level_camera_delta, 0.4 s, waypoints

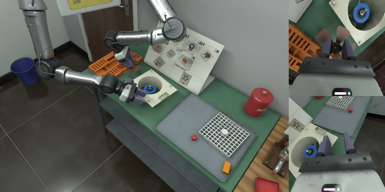R -8 813 653, 91 37 -19, -20 0 -98, 38. L -77 815 909, 51 86 -8, -15 -1 -99, 32. Base. Camera 958, 0 77 63, 100 0 0

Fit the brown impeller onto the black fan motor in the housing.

R500500500 L500500500500500500497 B514506500
